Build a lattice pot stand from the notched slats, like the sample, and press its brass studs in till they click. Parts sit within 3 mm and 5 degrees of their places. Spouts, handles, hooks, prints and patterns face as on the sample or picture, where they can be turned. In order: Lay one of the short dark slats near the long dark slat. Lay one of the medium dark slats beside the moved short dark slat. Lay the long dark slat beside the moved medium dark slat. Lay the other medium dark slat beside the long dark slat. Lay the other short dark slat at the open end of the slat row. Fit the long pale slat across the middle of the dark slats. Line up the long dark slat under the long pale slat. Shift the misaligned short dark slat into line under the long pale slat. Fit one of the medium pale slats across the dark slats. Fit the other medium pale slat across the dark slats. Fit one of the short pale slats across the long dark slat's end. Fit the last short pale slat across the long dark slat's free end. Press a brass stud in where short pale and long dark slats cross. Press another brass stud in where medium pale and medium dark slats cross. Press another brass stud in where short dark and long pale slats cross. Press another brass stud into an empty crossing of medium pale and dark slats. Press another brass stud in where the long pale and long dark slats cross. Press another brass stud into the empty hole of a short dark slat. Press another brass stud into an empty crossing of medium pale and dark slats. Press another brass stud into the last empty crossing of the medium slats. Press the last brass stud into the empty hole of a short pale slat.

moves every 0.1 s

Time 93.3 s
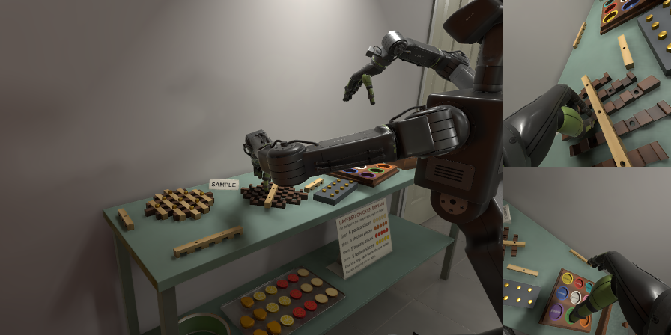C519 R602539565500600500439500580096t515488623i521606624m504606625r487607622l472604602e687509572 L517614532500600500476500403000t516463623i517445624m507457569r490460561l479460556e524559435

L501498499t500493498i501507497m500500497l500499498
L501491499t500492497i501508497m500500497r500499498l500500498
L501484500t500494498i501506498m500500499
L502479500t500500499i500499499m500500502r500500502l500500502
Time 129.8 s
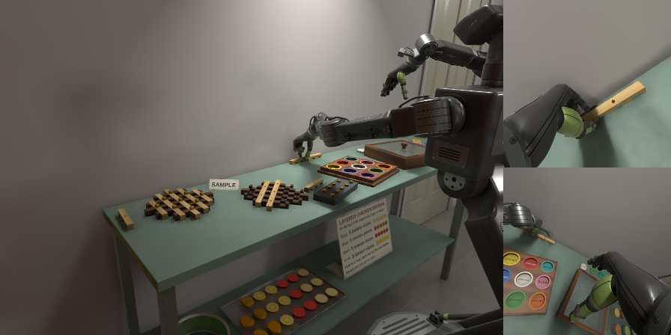C519 R651540606500600500457500590096t515488623i521606624m504606625r487607622l472604602e736509594 L566615633497600504560505420007t515469624i515437625m506456574r489460566l478461559e575562535

Lt501490497i501509497
Li501508498m500500497r500500497l501500497
L501499498m500500497r500500497l501500498
Lm500500497r500500497l500500498
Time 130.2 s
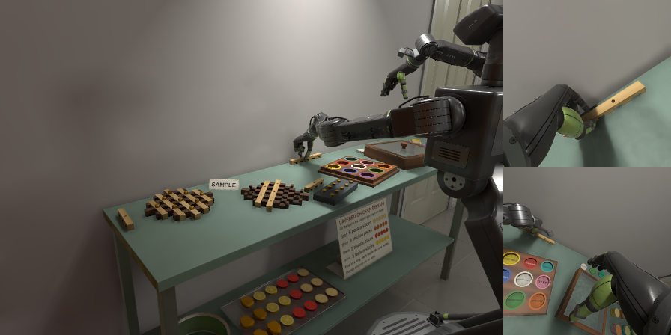C519 R651540606500600500457500590096t515488623i521606624m504606625r487607622l472604602e736509594 L566616633497600504560505420005t515467624i515438625m506456570r490460562l479461556e574562534

L500499499i501508498m500500497r500500497l500500498
hold
Lm500500497r500499497l500499498
L501498499
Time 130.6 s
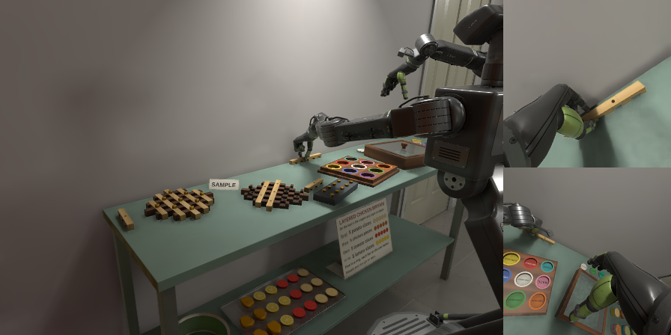C519 R651540606500600500457500590096t515488623i521606624m504606625r487607622l472604602e736509594 L566616633497600504560505420005t515467624i515439625m506456567r490460559l479460553e575562535

L501495499m500500497l500499498
L501490499
L500483498m500499497r499499499l500499499
L499478496
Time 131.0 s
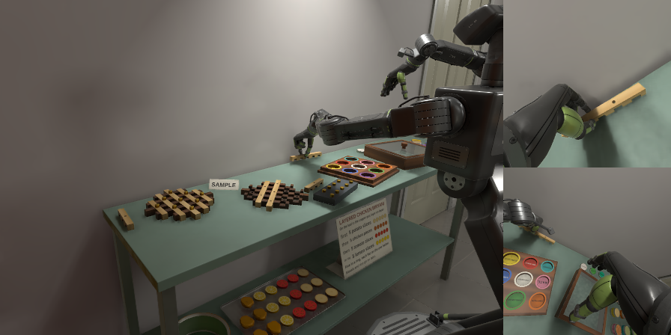C519 R651540606500600500457500590096t515488623i521606624m504606625r487607622l472604602e736509594 L566611633497600504560505420006t515467624i515439625m506455563r490459557l478459551e574561534

L496477485500498499500e485490490
L493479471500495499500r500498499e475491480
L488483457500492499500e470497470
L486488450500491499500
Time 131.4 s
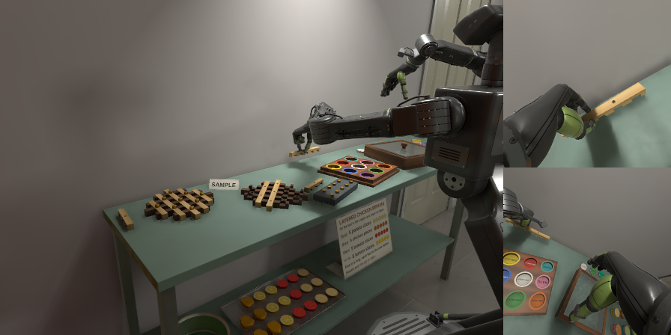C519 R651540606500600500457500590096t515488623i521606624m504606625r487607622l472604602e736509594 L562603620498600504567505426006t515467624i515439625m506455562r490457556l478458551e564558525

L485491447499491499500
L485493446499491499500
L485495446500491499500
L485496446500490498500
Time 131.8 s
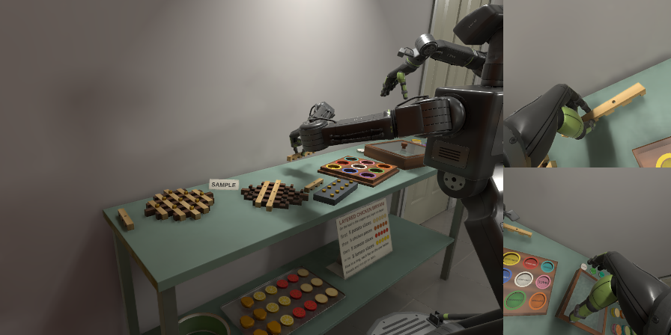C519 R651540605500600500457500590096t515488623i521606624m504606625r487607622l472604602e736509594 L555600597498600504577504436006t515467624i515439625m506455562r490457556l478458551e552559507

L485497446499490498500e483494457
L485498446499491499500
L486499446499491499500
L485500446500490499500
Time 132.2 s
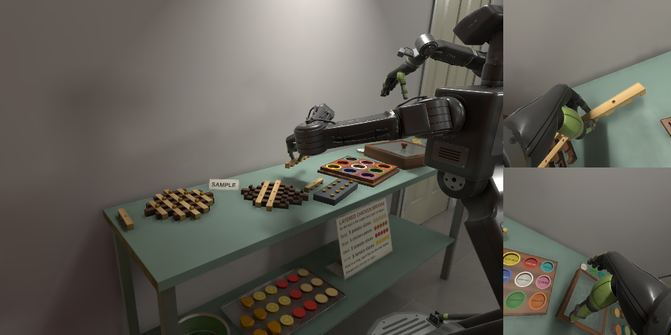C519 R651540605500600500457500590096t515488623i521606624m504606625r487607622l472604602e736509594 L549600577500600504584502446006t515467624i515439625m506455562r490457556l478458551e546556487

L485501446500490499500
L486501447500491499500
L486501447500491499500
L486502447500491499500
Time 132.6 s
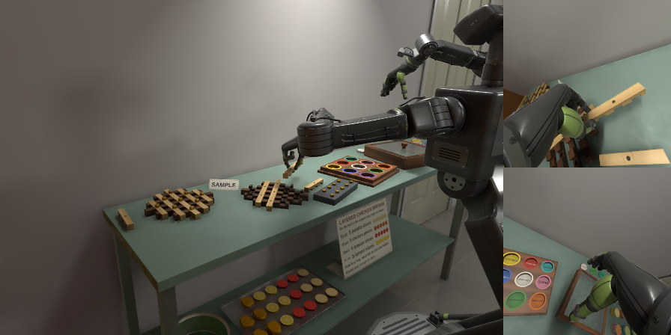C519 R650540605500600500457500590096t515488623i521606624m504606625r487607622l472604602e736509594 L541601550500600505592501460006t515467624i515439625m506455562r490457556l478459551e545551465

L486504447500491499500i501509498
L486506448500491499500
L487508452500491499500
L489509457500492499500
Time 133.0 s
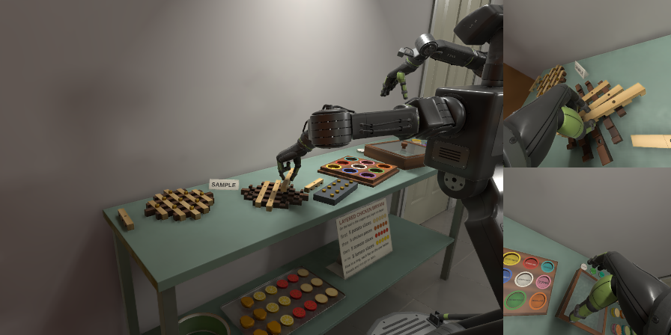C519 R651539605500600500457500590096t515488623i521606624m504606625r487607622l472604602e736509594 L535604529502600505596500473006t515467624i515439625m506455562r490457556l478458551e549540446

L492510468500494500500
L495510479499496500500
L498507489
L499502496500499500500
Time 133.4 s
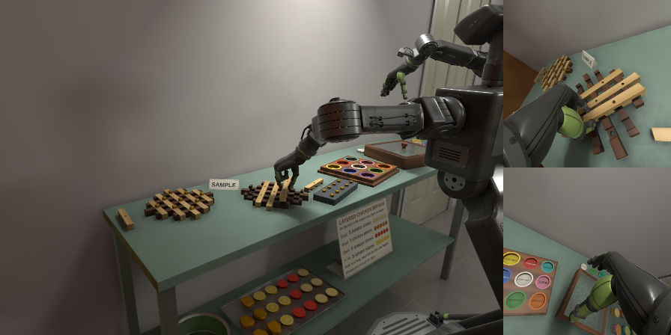C519 R651540605500600500457500590096t515488623i521606624m504606625r487607622l472604602e736509594 L533608521502600505597499478006t515467624i515439625m506455562r490457556l478458551e552535439

hold
Li502510497
hold
hold
